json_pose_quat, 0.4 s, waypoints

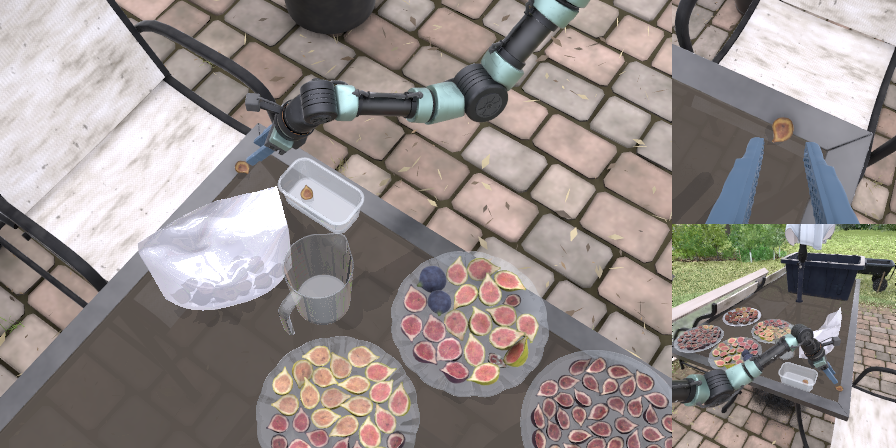R 543 -371 87, 19 -53 -83, -94 -35 0, 33. Camera 1123 333 1442, -35 -32 -88, -60 80 -5
{"arm": {"position": [0.543, -0.371, 0.087], "rotation": [0.169, 0.785, -0.545, 0.241], "gripper": 0.033}}

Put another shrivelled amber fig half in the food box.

{"arm": {"position": [0.546, -0.379, 0.072], "rotation": [0.165, 0.785, -0.546, 0.242], "gripper": 0.037}}
